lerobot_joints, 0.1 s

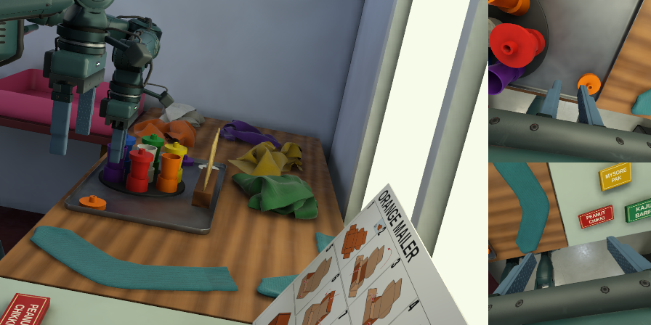R joints 94 79 -78 113 -83 105 -145, 378 -381 1033, 0 0 -100, 0 -100 0, 110. L joints 79 26 -89 113 80 -90 88, 366 47 887, -1 0 -100, 1 -100 0, 26. Torso joints 377. Base. Camera 610 -1281 1292, 2 96 -27, 98 3 18
{"right_j1.pos": 94.1, "right_j2.pos": 78.8, "right_j3.pos": -77.6, "right_j4.pos": 112.5, "right_j5.pos": -82.8, "right_j6.pos": 104.9, "right_j7.pos": -145.2, "right_grip.pos": 100, "left_j1.pos": 79.2, "left_j2.pos": 25.6, "left_j3.pos": -89.4, "left_j4.pos": 112.8, "left_j5.pos": 79.9, "left_j6.pos": -90.2, "left_j7.pos": 87.9, "left_grip.pos": 24, "t1.pos": 376.8, "forward.pos": 0.0, "left.pos": 0.0, "turn_left.pos": 0.0}

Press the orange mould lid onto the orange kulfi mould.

{"right_j1.pos": 94.1, "right_j2.pos": 78.8, "right_j3.pos": -77.6, "right_j4.pos": 112.6, "right_j5.pos": -82.8, "right_j6.pos": 104.8, "right_j7.pos": -145.2, "right_grip.pos": 100, "left_j1.pos": 76.0, "left_j2.pos": 19.6, "left_j3.pos": -91.8, "left_j4.pos": 110.4, "left_j5.pos": 75.7, "left_j6.pos": -88.6, "left_j7.pos": 92.1, "left_grip.pos": 24, "t1.pos": 376.9, "forward.pos": 0.2, "left.pos": 0.0, "turn_left.pos": 0.0}
